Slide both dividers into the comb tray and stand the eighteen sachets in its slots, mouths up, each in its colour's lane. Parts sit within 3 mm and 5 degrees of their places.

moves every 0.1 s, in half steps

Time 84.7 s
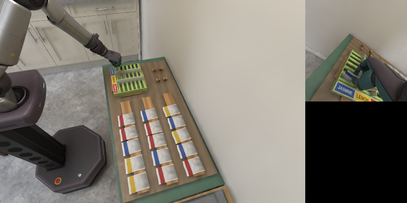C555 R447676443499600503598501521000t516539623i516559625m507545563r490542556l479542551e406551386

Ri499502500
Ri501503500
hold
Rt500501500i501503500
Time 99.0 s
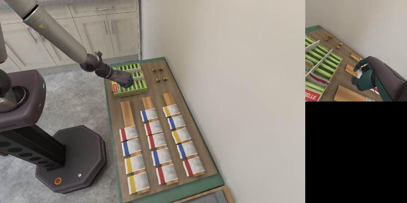C555 R471661384515599501597485519005t517539623i521571625m506545563r490543556l479542551e393537375

R556528391510492455500
R551538400513492453500
R545548407513492451500
R540560419515492452500
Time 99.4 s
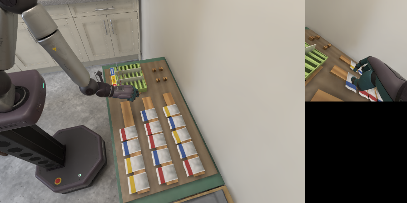C555 R480666370536593507591464521005t517539623i521571625m506545563r490543556l479542551e410545367

R535570426513492451500e631638476
R529578437513492453500e623654473
R521582449512492457500e607660471
R514574462511494463500
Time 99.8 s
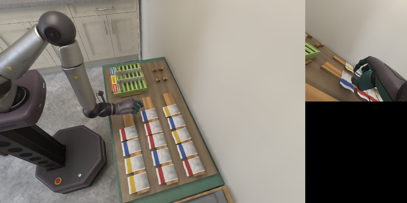C555 R486679359559579516576439522005t517539623i521571625m506545563r490543556l479542551e429567363

R508560473508494473500
R504540484507496481500
hold
hold
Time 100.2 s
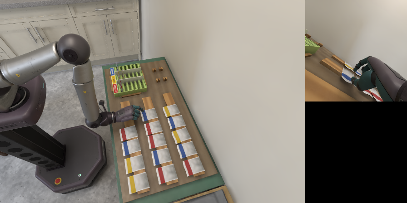C555 R488685356566572520569431521005t517539623i521571625m506545563r490543556l479542551e437583359

hold
hold
R502508500500502500500t498489501i495500500m500499512r500497510l500497509
R508518503i494500500
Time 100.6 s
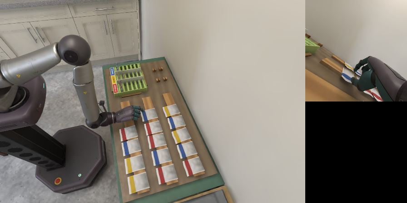C555 R488686357567572520569431520009t516534623i519572625m506543568r490541560l479540555e437583359

R512528504i495499500
R514530504i498498500m500500503
R516526504i499496500
R520518505
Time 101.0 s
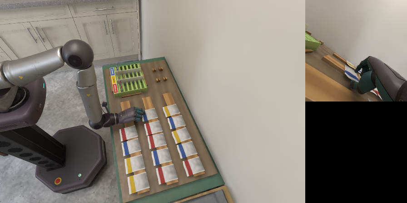C555 R490691357567572520569431520014t515528624i515569625m506543574r490540566l478539560e439588359

R523510507i500496500
R525502508t500503500
R517500506t500500501
Rt500502500i500497500
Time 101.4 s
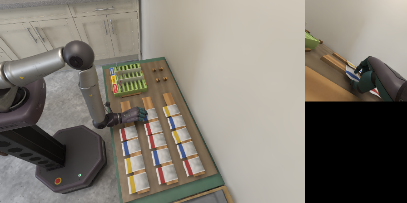C555 R494692359567572519569431520011t515529624i515567625m506543574r490540566l478539560e439589359

Rt500498500i500499500
hold
Ri500501500
hold
R500496498t500504500i500496500
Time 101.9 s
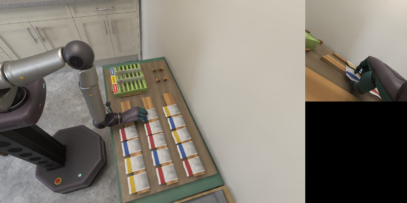C555 R494692359567572519569431520012t515528624i516566625m506543574r490540566l478539560e439589359

R498492498
R498486498
R498484500t500503500i500495500
R500482500t500503500
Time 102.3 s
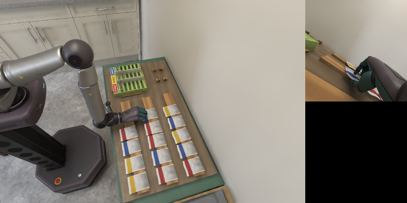C555 R494690359567572519569431520006t515532624i516562625m506543574r490540566l478539560e438587359

R500484500i500495500
R500484500t500503500i501495500
R500486500t500503500i501495500
R500486500t500501500i500498499
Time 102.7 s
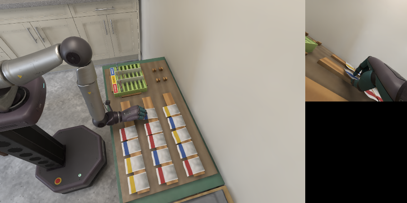C555 R495688359567572519569431520001t515534624i516557626m506543574r490540566l478539560e438585359

R500486498t501505498i501494497m500500499r500500499l501500499
R502480500t501509497i501491496m500500497r500500497l501500497
R504472503500500502500t501510497i502491497
R505454509497500508500m500500497r500500497
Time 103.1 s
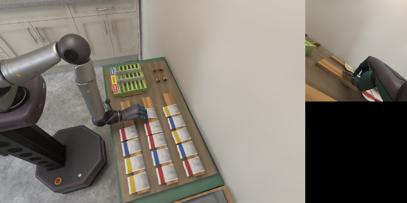C555 R495685359566572519569431520000t516536623i516554624m506543572r490540563l479539557e437582359

R502432516494498517500m500500497r500500497l501500497
R496416526490496529500i501491497m500500497
R489408535486496540500m500500497r500500497
R482410542485496546500t501507498m500500497r500500497l500500498
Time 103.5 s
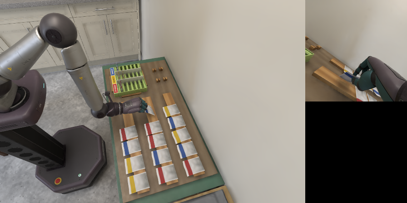C555 R495674362556581517577441524000t515538623i517554625m506544568r490540560l480539555e428565362

R475414551483496548500
R467418564483496548500t501508498m500500497r500501498l500501498
R456422583483498546500
R447430602486498542500
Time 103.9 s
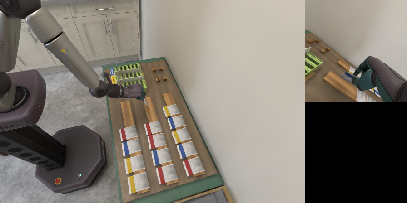C555 R490662372533594511589465530000t515538623i516554625m506544565r491540558l479540552e410545364

R441438617487500536500i501490497m500501498r499501499l500501499
R440448625490500531500
R437456630492502525500
R435464630493502521500t502509497i502489496m500501499r500501499l500501499
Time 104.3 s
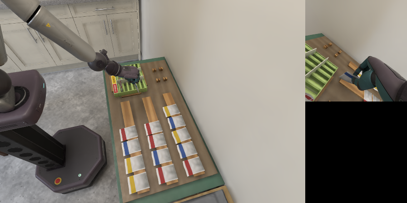C555 R480653391516599505593484532000t515538623i516553625m506545563r490541557l479541552e395536368

R435470632494502517500
R435474632496504516500
R435480634496504514500i502490496r500502499
R435486634496508514500
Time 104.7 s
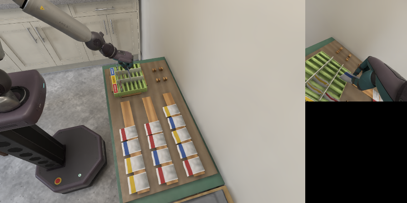C555 R470649412506600501595493530000t516538623i517553625m506546563r490542556l478542551e384535379

R435494634496510512500e438522582
R437502630497512510500e442530583
R440510623499512506500
R446516608499512504500
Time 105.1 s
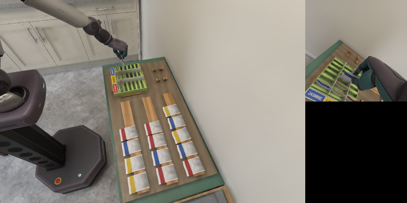C555 R460649433501600499597500525000t516538623i517553625m506546563r490543556l478542551e374539392

R456518585500512502500
R470514556500510502500
R484508530500506500500
hold
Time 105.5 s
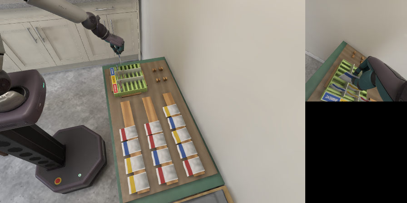C555 R454652445499600499598501519000t516538623i517553625m506546563r490543556l478542551e369544401

hold
hold
hold
R497518495501504496500
R497538495501508492500
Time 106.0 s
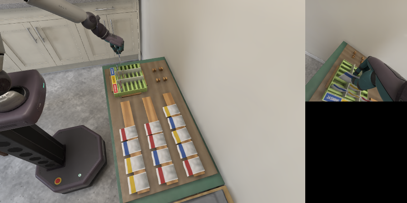C555 R454652445500600499598500518000t516538623i517553625m506546563r490543556l478542551e368545402

R495566495501508492500
R496580497
R499586496
R501582496
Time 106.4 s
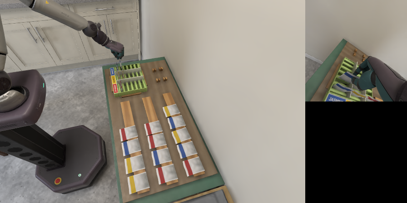C555 R453662445503600499599497515000t516538623i517553625m506546563r490543556l478542551e366553410

R499572496
R498560498
R498544498
R498528498
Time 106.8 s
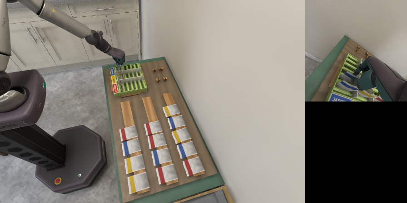C555 R454674445503600499599497515000t516538623i517553625m506546563r490543556l478542551e367560416

R498514498
hold
hold
hold
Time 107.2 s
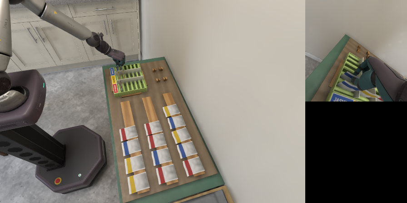C555 R453676445503600500599497515000t516538623i517553625m506546563r490543556l478542551e367562417

Rt501500500i499502500l501500500
Rt499500500
Rt500501500i499502500
Rt500501500i500502500
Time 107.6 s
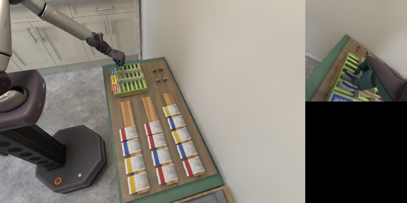C555 R453676445503600500599497515000t515538624i516556626m506546563r490543556l479542551e367562417

Ri500502500
Ri499502500
Ri499502500
Ri499502500
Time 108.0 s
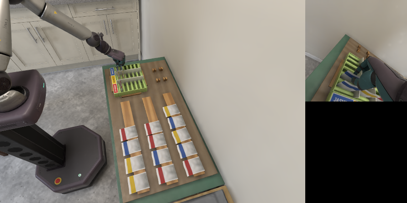C555 R453676445503600500599497515000t515538624i516558626m506546563r490543556l479542551e367562417

Ri500502500
Ri500503500
Ri501503500
hold
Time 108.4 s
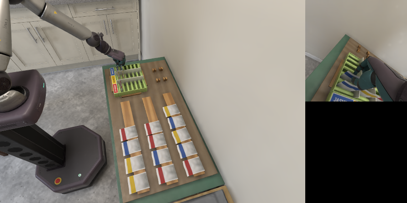C555 R453676445503600500599497515000t516539624i516561626m506546563r490543556l479542551e367562417

Ri501503500
hold
R498490498i501503500
R498476498
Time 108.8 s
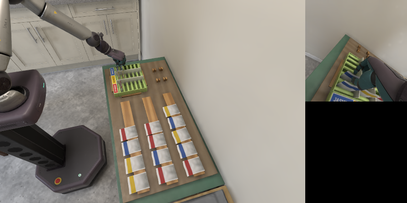C555 R453676445503600500599497515001t516539624i517564626m506546563r490543556l479542551e367562417

R501450496i501502500
R503422492i501502500
R518412474500496500500i501502500
R542422445500492500500i501502500
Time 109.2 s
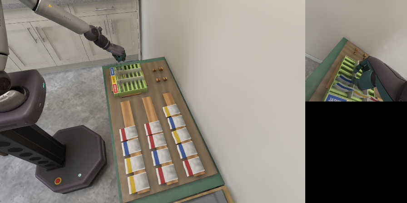C555 R455665443503600500599497516002t516539624i518567626m506546563r490543556l479542551e367555412

R566444416500490500500i501502500
R583466399500488500500i502502500
R588484389500488498500i502502500
R589494387503488496500i502503500
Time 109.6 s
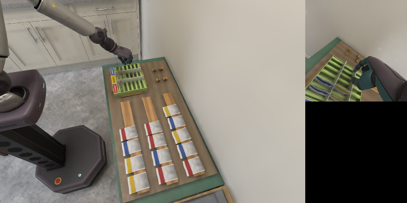C555 R466660430503600499598497521004t516539624i520569626m506546563r490543556l479542551e379546400

R589502387503488492500
R589504387503490490500
R589508387503492490500
R589510387504494488500
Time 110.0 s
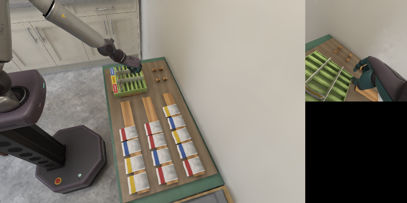C555 R480661413507600501596493527005t516539624i521571626m506546563r490543556l479542551e395544387

R589512385504496488500
R589514385504496486500
R587518385506498485500e579528424
R587524387507498481500e576536436
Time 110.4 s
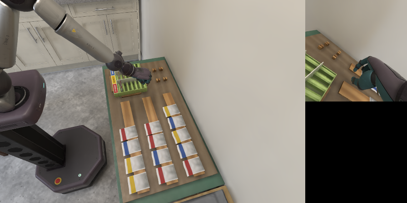C555 R497663393515599504594484529005t516539624i521571626m506546563r490543556l479542551e408547374

R584530389509498477500e573550454
R580542390510498469500e575566468
R575550398513498464500e577582481
R564558408514498458500
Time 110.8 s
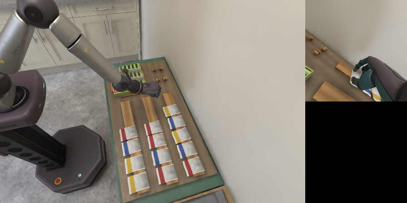C555 R511670377531595510590468529005t516539624i521571626m506546563r490543556l479542551e420555367

R553562423515498454500
R542566435515498452500
R532562448515500452500
R522558461514500456500
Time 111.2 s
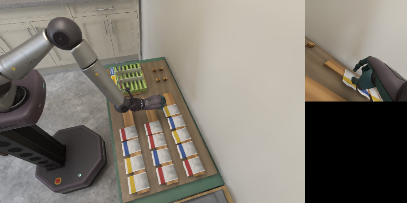C555 R519680367553583517579444526005t516539624i521571626m506546563r490543556l479542551e432573365

R512548471513500464500
R506538483510500471500
R501524490507502481500
R501512494
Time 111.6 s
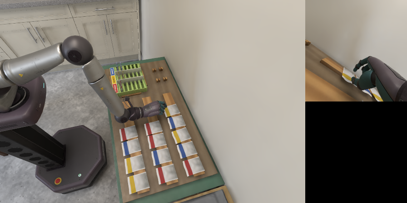C555 R520685365564574521570432523005t516539624i521571626m506546563r490543556l479542551e438586362

hold
R498500498500500498500
hold
R498498500
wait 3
R498498502
hold
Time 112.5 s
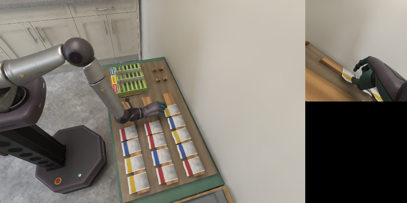C555 R520686364566572521569431522005t516539624i521571626m506546563r490543556l479542551e438588362

hold
R504506503t499488501i494495500m500496509r500497510l501498508
R508516503m500498512
R512526504m500498508
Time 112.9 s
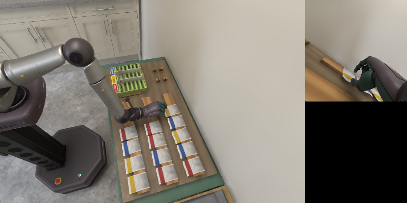C555 R521687365566572521569431522009t515531624i517568626m506542570r490541563l479540556e438589362

R514530504500502500500t500496500m500501504r500499503l500499503
R516524504r500500501
R519516507l500500501
R523510507
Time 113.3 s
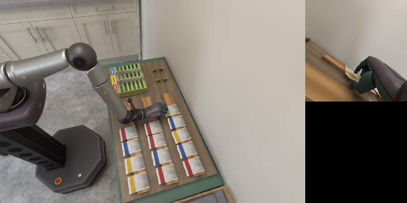C555 R524691366566572521569431521013t515527624i516566626m507543574r490540566l479539559e439593362

R523504507
R518500505
hold
hold
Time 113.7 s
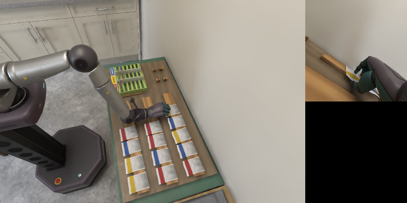C555 R527692367566572521569431521012t515527624i516566626m507543574r490540566l479539560e440595362

hold
R500494500t500505500i500495500
R500490500
R498484500t500505500i500494500
